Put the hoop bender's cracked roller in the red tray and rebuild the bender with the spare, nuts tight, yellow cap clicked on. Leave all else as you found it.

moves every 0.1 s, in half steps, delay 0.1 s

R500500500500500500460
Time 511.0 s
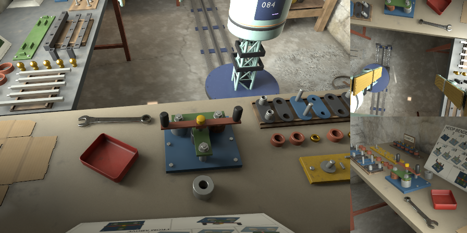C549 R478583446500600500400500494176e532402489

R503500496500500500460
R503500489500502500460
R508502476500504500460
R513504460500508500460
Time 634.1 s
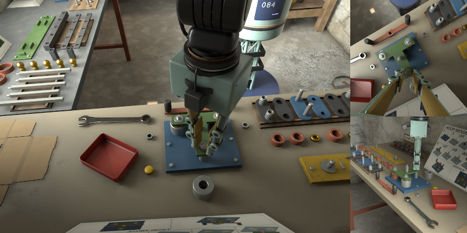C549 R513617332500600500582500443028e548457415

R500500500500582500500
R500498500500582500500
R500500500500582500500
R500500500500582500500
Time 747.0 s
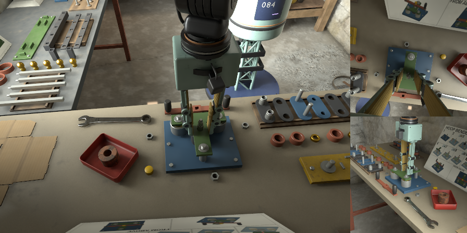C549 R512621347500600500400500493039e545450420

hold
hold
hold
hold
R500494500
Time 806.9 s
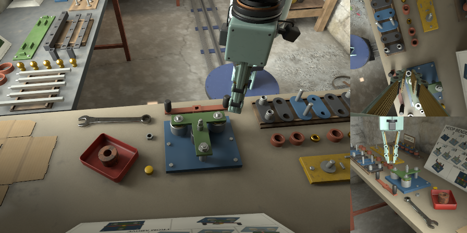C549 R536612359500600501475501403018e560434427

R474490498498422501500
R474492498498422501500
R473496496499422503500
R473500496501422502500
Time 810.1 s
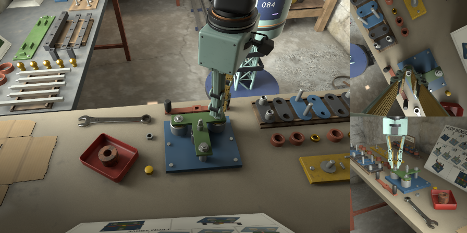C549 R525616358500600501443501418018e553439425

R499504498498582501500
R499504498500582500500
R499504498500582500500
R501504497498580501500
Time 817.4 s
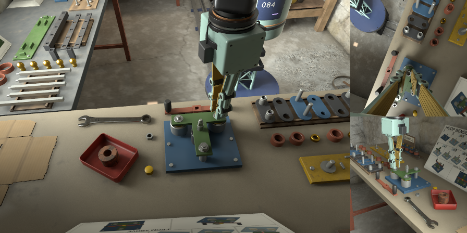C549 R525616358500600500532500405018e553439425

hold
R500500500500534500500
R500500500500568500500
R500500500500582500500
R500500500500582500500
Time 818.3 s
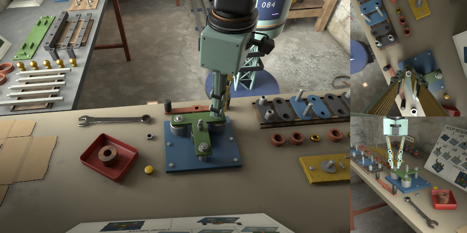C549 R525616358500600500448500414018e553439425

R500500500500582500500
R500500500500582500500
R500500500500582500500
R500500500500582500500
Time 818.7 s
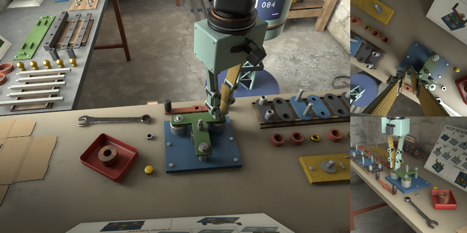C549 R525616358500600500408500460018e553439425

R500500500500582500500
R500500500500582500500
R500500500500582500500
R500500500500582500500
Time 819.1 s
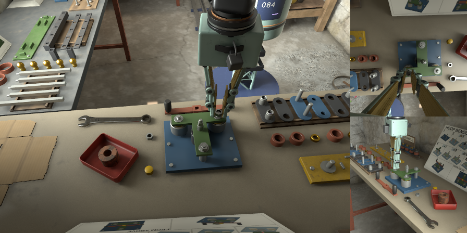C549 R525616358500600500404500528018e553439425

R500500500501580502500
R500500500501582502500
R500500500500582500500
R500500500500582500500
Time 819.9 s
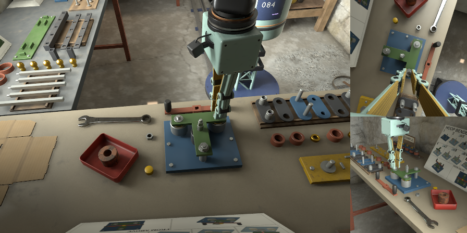C549 R525616358500600500487500599018e553439425

R500500500500580500500
R500500500500582500500
R500500500500582500500
R500500500500582500500
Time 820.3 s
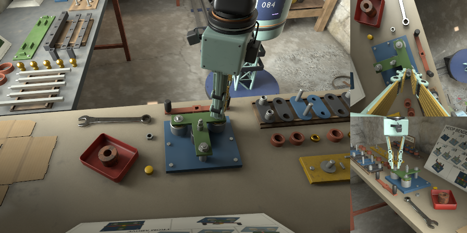C549 R525616358500600500553500585018e553439425

R500500500500582500500
R500500500500582500500
R500500500500582500500
R500500500500582500500
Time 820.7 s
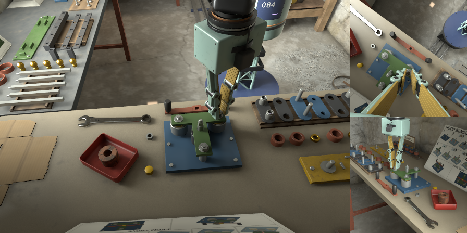C549 R525616358500600500589500545018e553439425

R500500500500582500500
R500500500500572500510
R500500500500544500500
R500500500500516500500
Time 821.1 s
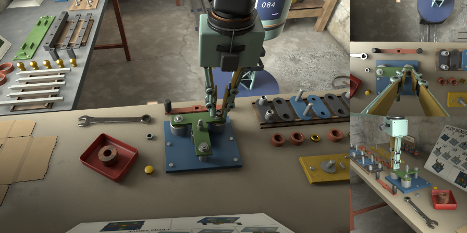C549 R525617358500600500599500488018e553439425

hold
hold
hold
hold
R500500500500466500500
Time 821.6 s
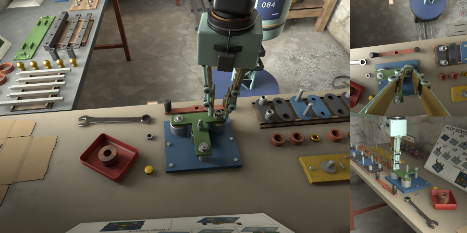C549 R525617358500600500598500481028e553439425

R500500500500432500500
R500500500500418500500
R500500500500418500500
R500500500500418500500
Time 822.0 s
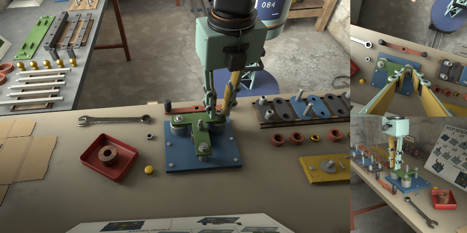C549 R525617358500600500594500535028e553439425

R500500500500418500500
R500500500500418500500
R500500500500418500500
R500500500500418500500
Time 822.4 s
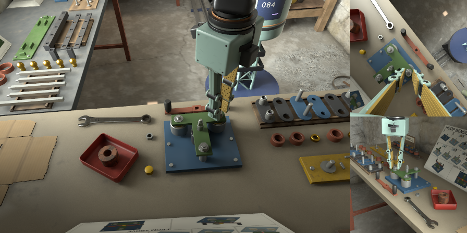C549 R525617358500600500562500578028e553439425

R500500500500418500500
R500500500500418500500
R500500500500418500500
R500500500500418500500
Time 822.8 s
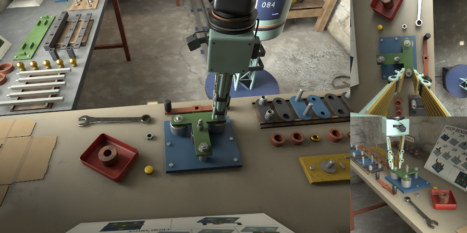C549 R525617358500600500505500600028e553439425

R500500500500420500500
R500500500500420500500
R500500500500418500500
R500500500500418500500
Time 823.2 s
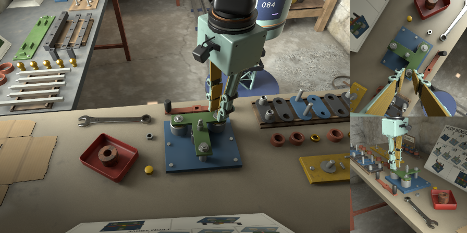C549 R525617358500600500440500580028e553439425

R500500500500418500500
R500500500500418500500
R500500500502418499500
R500500500502418499500
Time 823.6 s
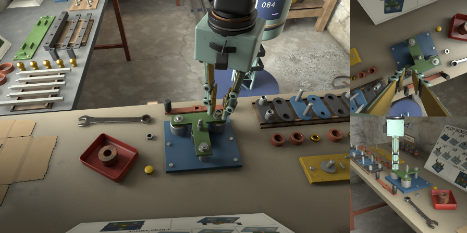C549 R525617358500600500407500538028e553439425

R500502500500418500500
R500500500498418501500
R500500500500418500500
R500500500500418500500
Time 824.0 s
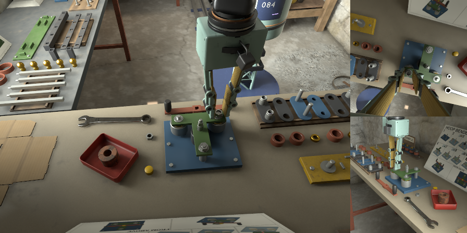C549 R525617358500600500403500477028e553439425

R500500500500420500500
R500500500500418500500
R500500500500418500500
R500500500500418500500
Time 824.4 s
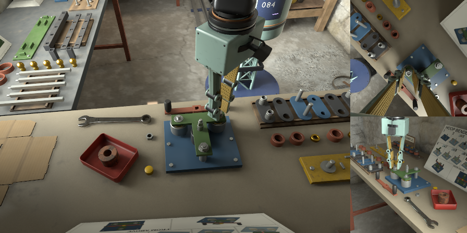C549 R525617358500600500434500425028e553439425

R500500500500418500500
R500500500500418500500
R500500500500420500500
R500500500500420500500
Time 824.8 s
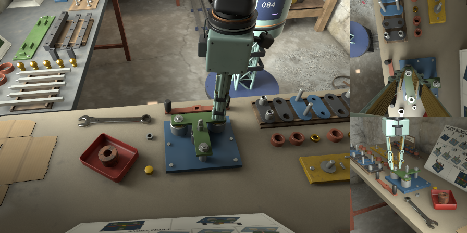C549 R525617358500600500497500400028e553439425

R500500500500428500472
R500500500500456500500
R500500500500482500500
hold
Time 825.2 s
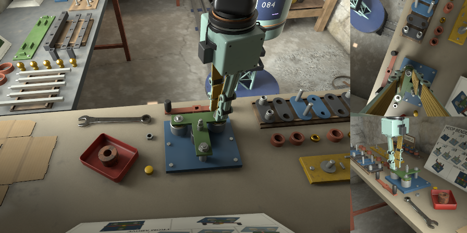C549 R525617358500600500533500406019e553439425

hold
hold
hold
R500500500500536500500
R500500500500570500500
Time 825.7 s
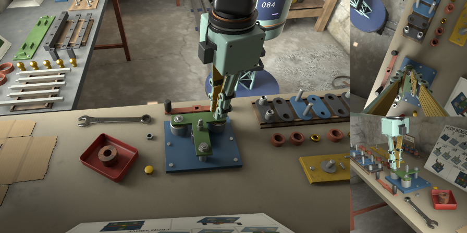C549 R525617358500600500533500405018e553439425

R500500500500582500500
R500500500500582500500
R500500500500582500500
R500500500500582500500
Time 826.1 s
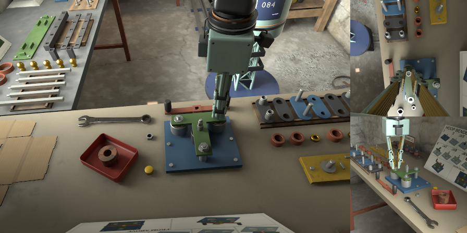C549 R525617358500600500469500405018e553439425

R500500500500582500500
R500500500500580500500
R500500500500580500500
R500500500500582500500
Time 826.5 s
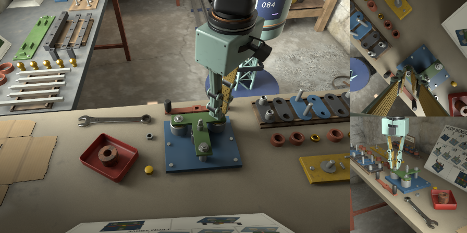C549 R525617358500600500425500434018e553439425

R500500500500582500500
R500500500500582500500
R500500500500582500500
R500500500500582500500
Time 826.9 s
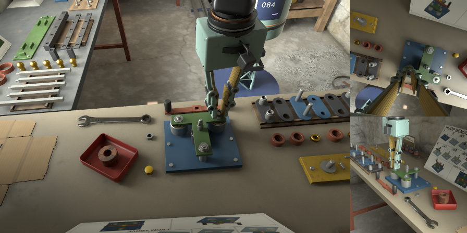C549 R525617358500600500401500489018e553439425

R500500500500582500500
R500500500500582500500
R500500500500582500500
R500500500500582500500
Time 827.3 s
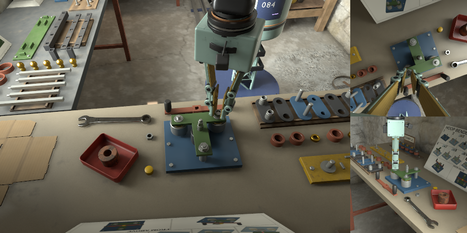C549 R525617358500600500413500549018e553439425

R500500500500582500500
R500500500500580500500
R500500500500582500500
R500500500500582500500
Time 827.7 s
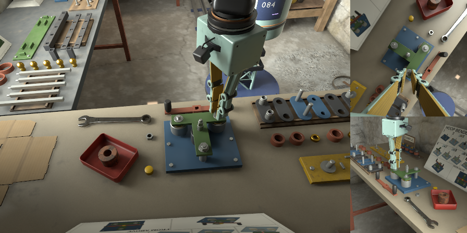C549 R525617358500600500464500593018e553439425

R500500500500582500500
R500500500500582500500
R500500500500582500500
R500500500500582500500
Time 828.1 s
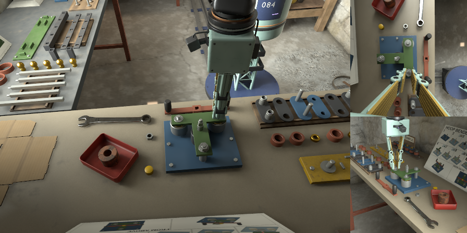C549 R525617358500600500525500597018e553439425

R500500500500582500500
R500500500500582500500
R500500500500582500500
R500500500500580500500
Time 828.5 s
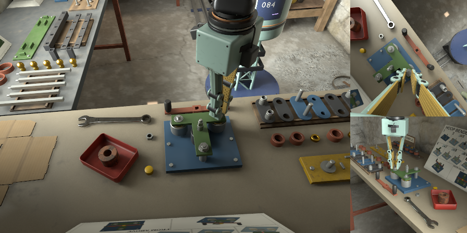C549 R525617358500600500571500570018e553439425

R500500500500580500500
R500500500500582500500
R500500500500582500500
R500500500500572500510
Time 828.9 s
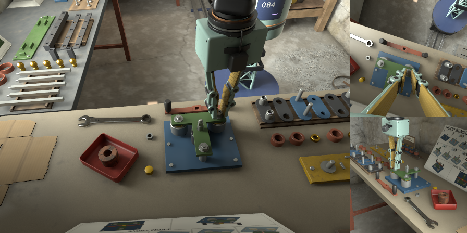C549 R525617358500600500599500516018e553439425

R500500500500544500500
R500500500500516500500
hold
R500500500500500500500
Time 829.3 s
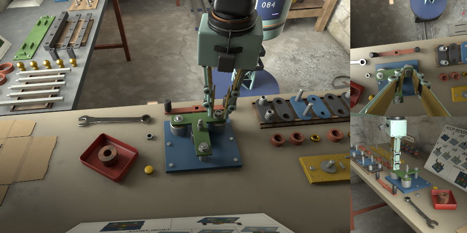C549 R525617358500600500598500481028e553439425

hold
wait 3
R500500500500466500500
R500500500500432500500
R500500500500418500500
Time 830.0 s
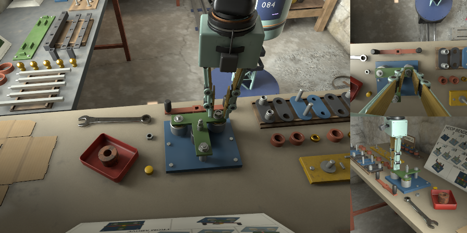C549 R525617358500600500600500505028e553439425

R500500500500418500500
R500500500500418500500
R500500500500418500500
R500500500500418500500
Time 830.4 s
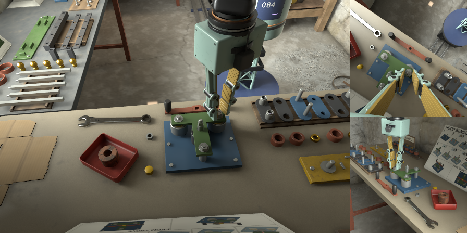C549 R525617358500600500583500556028e553439425

R500500500502418499500
R500500500502418499500
R500500500500418500500
R500500500500418500500
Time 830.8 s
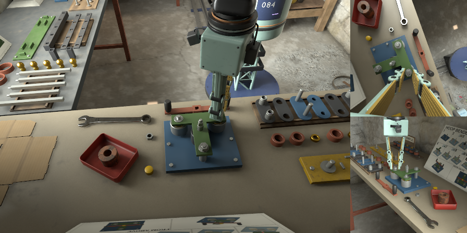C549 R525617358500600501535499594028e553439425

R500500500500418500500
R499502498500418500500
R500500500499418498500
R500500500499418498500
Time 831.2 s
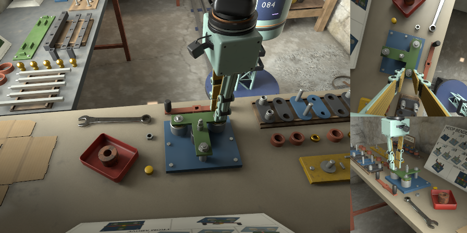C549 R525617358500600500474500597028e553439425

R500500500500418500500
R500500500500418500500
R500500500500418500500
R500500500500418500500
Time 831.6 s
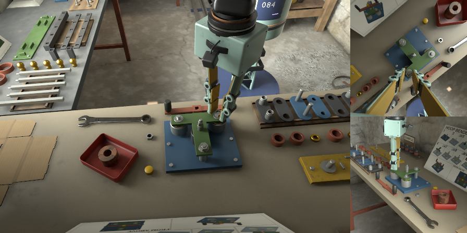C549 R525617358500600500423500564028e553439425

R500500500500418500500
R500500500500420500500
R500500500500420500500
R500500500500418500500
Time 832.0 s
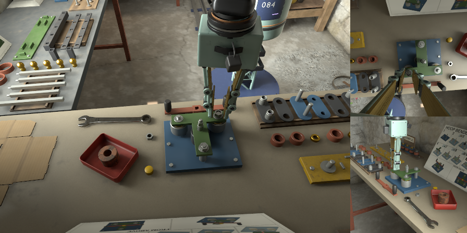C549 R525617358500600500400500500028e553439425

R500500500500418500500
R500500500500418500500
R500500500500418500500
R500500500500418500500
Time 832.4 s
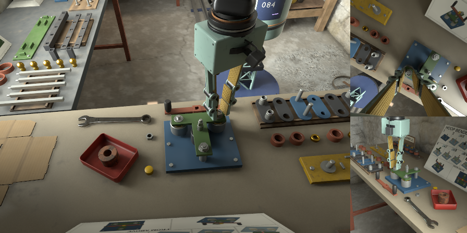C549 R525617358500600500414500449028e553439425

R500500500500418500500
R500500500500418500500
R500500500500418500500
R500500500500418500500
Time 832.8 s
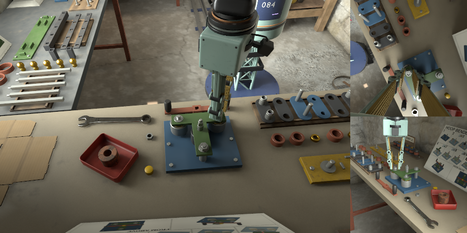C549 R525617358500600500467500405028e553439425

R500500500500420500500
R500500500500418500500
R500500500500428500472
R500500500500456500500
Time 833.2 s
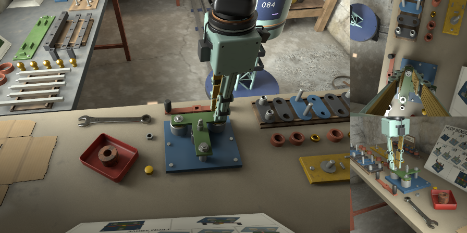C549 R525617358500600500520500402028e553439425

R500500500500484500500
hold
hold
hold
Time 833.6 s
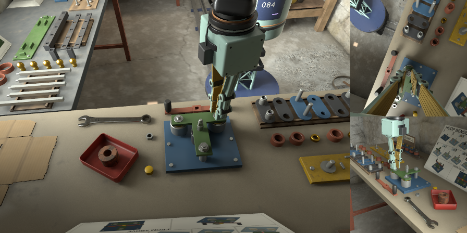C549 R525617358500600500532500405018e553439425

hold
R500500500500534500500
R500500500500568500500
R500500500500582500500
R500500500500582500500
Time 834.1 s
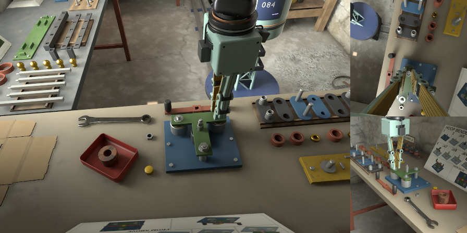C549 R525617358500600500500500400018e553439425

R500500500500582500500
R500500500500582500500
R500500500500582500500
R500500500500580500500
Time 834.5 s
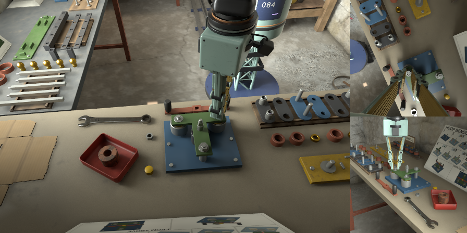C549 R525617358500600501442500419018e553439425

R500500500500582500500
R500500500500582500500
R500500500500582500500
R500500500500582500500
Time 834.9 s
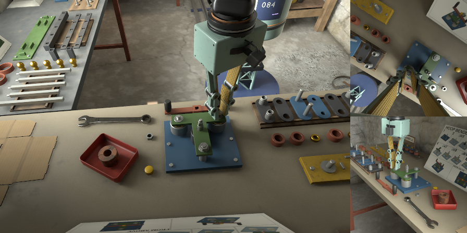C549 R525617358500600500406500467018e552439425

R500500500500582500500
R500500500500582500500
R500500500500580500500
R500500500501582502500
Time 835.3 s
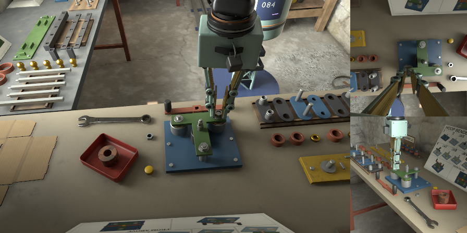C549 R525617358500600500404500528018e552439425

R500500500501582502500
R500500500500582500500
R500500500500582500500
R500500500500582500500
